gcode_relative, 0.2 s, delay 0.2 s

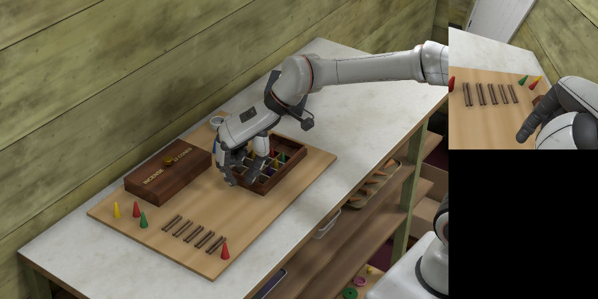R 518 222 96, 3 3 -100, 61 79 4, 6, tips 21 47 176, 22 86 178, 9 62 106, -14 57 94, -30 55 85. Camera -393 1241 1182, 55 -59 -59, -74 -68 -2

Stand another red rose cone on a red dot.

G91 G1 X-23.3 Y41.3 Z-2.1 A0.0 B0.0 C0.0 S6.3
